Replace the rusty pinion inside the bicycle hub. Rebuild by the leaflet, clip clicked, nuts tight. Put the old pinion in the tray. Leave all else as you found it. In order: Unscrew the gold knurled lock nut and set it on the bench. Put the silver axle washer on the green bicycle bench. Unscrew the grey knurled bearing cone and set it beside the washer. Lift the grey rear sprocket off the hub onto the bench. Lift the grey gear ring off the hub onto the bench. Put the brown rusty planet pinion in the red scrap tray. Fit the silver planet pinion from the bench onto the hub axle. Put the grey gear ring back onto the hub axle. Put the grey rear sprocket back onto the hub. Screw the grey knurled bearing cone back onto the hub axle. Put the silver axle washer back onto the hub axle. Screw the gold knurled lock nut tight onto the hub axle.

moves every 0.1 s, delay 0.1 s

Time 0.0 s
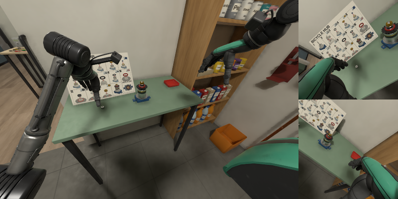C538 R567539344500600500460500592096t515488623i521606624m504606625r487607622l472604602e617507250 L449564335500600500540500409096t515512623i521394624m504394625r487393622l472396602e428575260

hold
B503497504
B510488513
B519477525
B528467536
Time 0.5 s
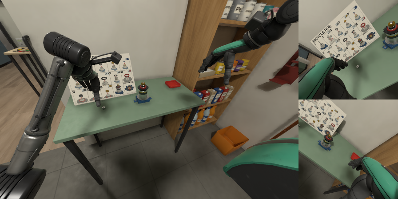C537 R567538344500600501460499592096t515488623i521606624m504606625r487607622l472604602e617508249 L449564335500600500540500409096t515512623i521394624m504394625r487393622l472396602e428576262

B535460545
B539456550
B540456551
B537458547
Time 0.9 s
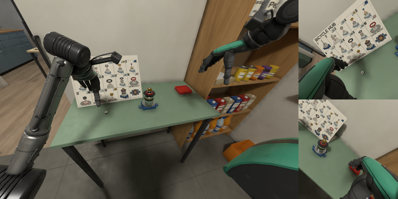C538 R566539344500600500460500592096t515488623i521606624m504606625r487607622l472604602e617507249 L449564335500600500540500408096t515512623i521394624m504394625r487393622l472396602e427575260

B531464540
B523473530
B513485518
hold
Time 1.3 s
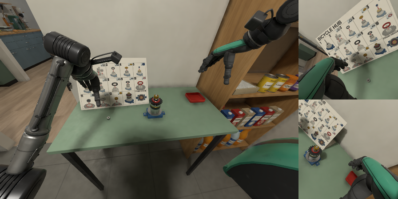C538 R566539344500600499460500592096t515488623i521606624m504606625r487607622l472604602e616507247 L449565335500600499540499408096t515512623i521394624m504394625r487393622l472396602e427575259

hold
hold
hold
hold
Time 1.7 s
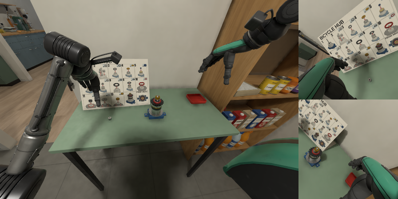C537 R567538344500600500460500592096t515488623i521606624m504606625r487607622l472604602e617507251 L449564335500600500540500409096t515512623i521394624m504394625r487393622l472396602e428575261

hold
hold
hold
hold
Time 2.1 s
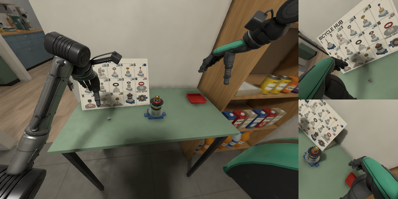C538 R567539344500600500460500592096t515488623i521606624m504606625r487607622l472604602e617507250 L449564335500600500540500409096t515512623i521394624m504394625r487393622l472396602e428575260

hold
hold
R500500500r500499500 L500500500
Ri501500500m501500500r500480501l501492504
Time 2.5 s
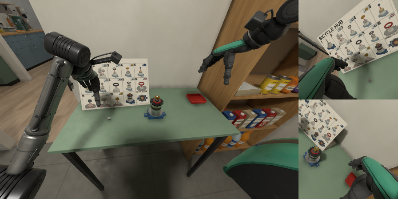C538 R567539344500600500460500592096t515488623i521606624m504606625r487607622l472604602e617507250 L449564335500600500540500409096t515512623i521394624m504394625r487393622l472396602e428575260

Ri502500500m502500500r501448487l503463506
Ri502500500r502439457l507440486
Rr502461448l506449460
Rr502488463l506477456
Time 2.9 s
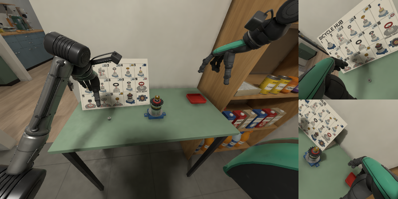C538 R567539344500600500460500592096t515488623i523605624m506606625r489541582l479542588e617507250 L449564335500600500540500409096t515512623i521394624m504394625r487393622l472396602e428575260

Rr501499489l501497473
Rr500500498l500500490
Rr500500498l500500496
Re505512506
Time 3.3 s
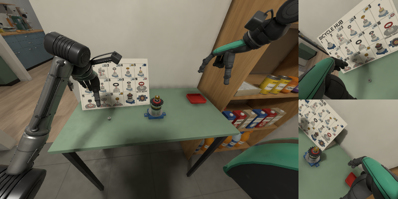C538 R567539344500600500460500592096t515488623i523606624m506606625r490540569l479539561e617507250 L449564335500600500540500409096t515512623i521394624m504394625r487393622l472396602e428575260

Rr500500498e509525512
Re509530516
Re507529516
R500499500e505527516
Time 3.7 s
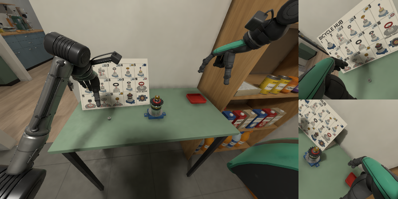C538 R566539344500600500460500592096t515488623i523606624m506606625r490540567l479539560e620515253 L449565335500600500540500409096t515512623i521394624m504394625r487393622l472396602e428575260

Re504525514
Re502523514
Re501520513
hold
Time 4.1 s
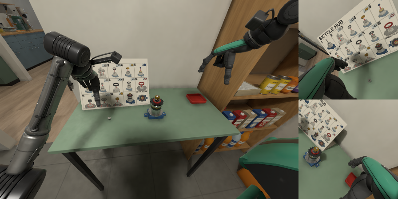C538 R567539344499600500460500592096t515488623i523606624m506606625r490540567l479539560e621525259 L449564335500600500540500409096t515512623i521394624m504394625r487393622l472396602e428575260

R500499500
hold
hold
R490500502500507500500t500504501i500493501m500496500 L496499496e491499497
R478501505500515500500t500510501i500487501m500490500 L491499490e480498494
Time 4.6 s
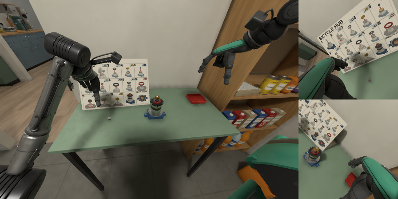C538 R567539344500600500460500592096t515488623i523606624m506606625r490540567l479539560e621528261 L449565335500600500540500409096t515512623i521394624m504394625r487393622l472396602e428575260

R464504508500519499500t500511501i500486500m500488500 L483500481e464495487
R455507510500519499500t500513500i501489500m500488500 L476500474e455493480
R450511511500519500500t500512500i501488500m500488500 L469499468e452492472
R450515510500519500500t500512500i500488500m500488500 L465500463e455496467
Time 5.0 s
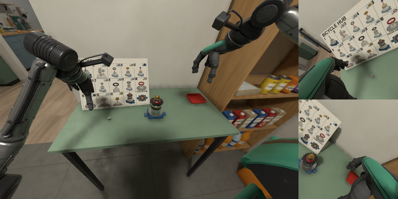C538 R554540347500600500482500598076t515501624i523589625m506593625r490540567l479539560e617531276 L443564328500600500541500409096t515512623i521394624m504394625r487393622l472396602e415573255

R452519510500519500500t500511500i500495500m500488500e460521555 L462500459e458498461
R453523510500519500500t500504500i500496500m500495500 L461500457e457494455
R454525510501519500500t500503500i500498500m500496500 L461498458e455484448
R455528508500519500500t500503500r500500499e457508534 L463499459e456478443
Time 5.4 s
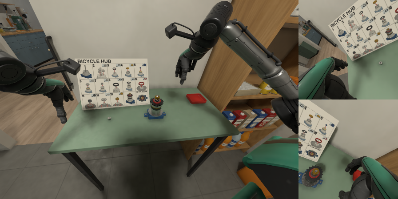C538 R534548351500600499509501600051t515514624i524579625m506579625r490540567l479539560e602540298 L428565313500600500540500409096t515512623i521394624m504394625r487393622l472396602e397572240

R458529508500519499500t501517498i499492499m500491498r500500497l500501498e461498527 L467499463e463474443
R462529508501519499500t500502500i500499500m500498500r500500499l500501500e464492522 L473500469499500500500e472474446
R470525507501519500500i500502500m500502500l500500501e468491517 L480499477e482476458
R479519505500518501500e475487512 L487499485e489485471
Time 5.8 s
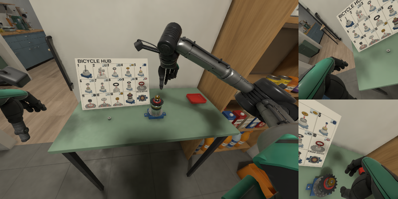C538 R517560355500600499536500593035t516523624i523573625m506573624r490540565l478540558e585541310 L414565298500600500540500409096t515512623i521394624m504394625r487393622l472396602e382562217

R490510502500512500500e485489507 L494500493
R497503501
R500500500t500499500 L500499500
hold
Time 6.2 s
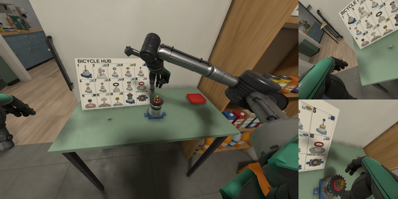C538 R512565356501600500551500586045t515517624i524577625m506577625r490540566l478539560e578537314 L411565294500600500540500409096t515512623i521394624m504394625r487393622l472396602e380558210

hold
hold
R505505500500508500500t500504500i500496500m500496500e502493499
R510511501500516500500t500506499i500498500m500498500l501500499e501485499
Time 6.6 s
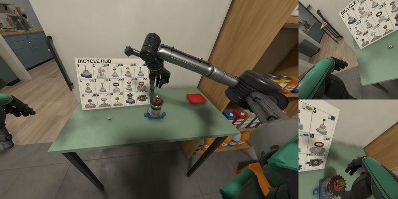C538 R512565357500600500552500586046t515517624i524577625m506577625r490540566l478539560e578537314 L411564294500600500541500409096t515512623i521394624m504394625r487393622l472396602e380558210

R510519502500520500500t500502500l501500500e499487500
R506524501500520500500t500503500i500499500m500499500e494491502
R502524500500520500500t501510498i500494499m500495499r500501498l500500498e488493504
R500519500500522500500t500501500i500499500m500499500r500501500l499500500e486488504
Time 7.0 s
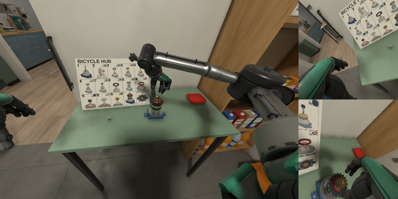C538 R515573357500600500573500568038t515522624i524574625m506574625r490540566l479539560e577533314 L411565294500600499541500409096t515512623i521394624m504394625r487393622l472396602e379558210

R500512500500528500500t500496501m500500501r500500501l500500501e477478505
R500504500500535500500t499494501i500502501e474469503
R500499500500540500500e470469502
R500498500500541500500e470475501 Le499498498
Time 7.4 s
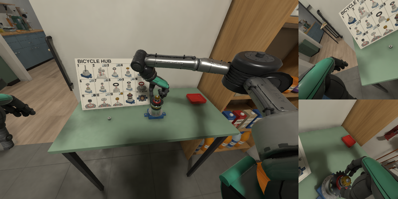C538 R515578357500600500595500532038t515521624i524574625m506574626r490540566l479539560e570525316 L411565294500600500541500409096t515512623i521394624m504394625r487393622l472396602e379558210

R500499500500540500500e471481500
R500500500499537500500e476489500
R500498500499524500500
hold
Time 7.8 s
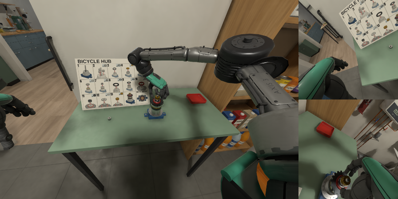C538 R515577357500600500598500478038t515520624i524573626m506573626r490540566l479539560e558516316 L411564294500600500541500409096t515512623i521394624m504394625r487393622l472396602e379558210

R500499499500501500500
hold
hold
R501501499t500503500i500496500m500497500e500496499
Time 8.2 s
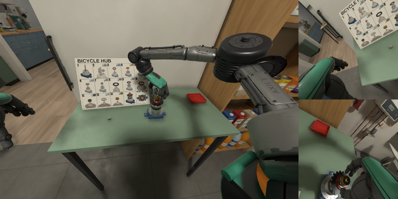C538 R515577357500600500597500475038t515520624i524573626m506573626r490540566l479539560e557516316 L411564294500600500541500409096t515512623i521394624m504394625r487393622l472396602e379558210

Rt500505500i500494500m500494500e501494498 Le501501500
R501500499t500505500i500494500
R501501499500499500500t500504500i500494500m500494500
Rt500504500i500494500m500494500
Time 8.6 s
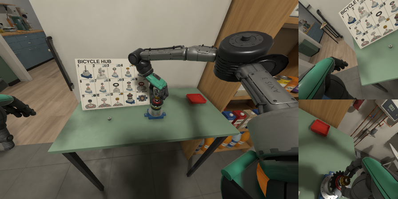C538 R515578357500600500597500475027t515525624i524567626m506568626r490540566l479539560e557515316 L411565294500600499541499409096t515512623i521394624m504394625r487393622l472396602e379559210

Rt500504500i500494499m500494499
Rt500504500i500493499m500494499
R500500499500499500500t500501500i500498500m500499500e498494498
R500500500500498500500t501511497i499495498m500495497r500500499l500500498
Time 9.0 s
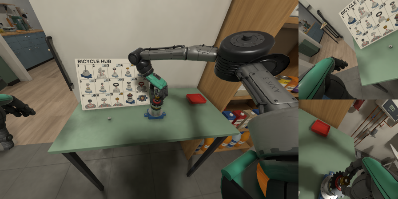C538 R515578357500600500597500476020t515527625i524562626m506563626r490540566l479539560e557515315 L411565294500600500541500409096t515512623i521394624m504394625r487393622l472396602e379558210

R499500500500496500500t502521493i498490496m500491495r500500497
R500500500500490500500t503527490i498487495m500487494l501500497
R500499500500482500500t502525491r500500497
R501499500500467500500t502525491i497486496m499485494r500500497l501501497
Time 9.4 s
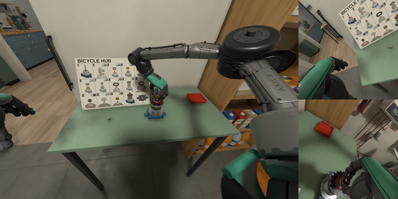C538 R515577356500600500599500486018t516530624i524562625m506563625r490540563l479539557e558513315 L411564294500600500541500409096t515512623i521394624m504394625r487393622l472396602e380558210

R501499500500453501500m499486494r500500497e527490492
R501500499500444501500i497486495r500500497l500500498
R501500499500442500500r500500497l500500498
R500500499501442500500
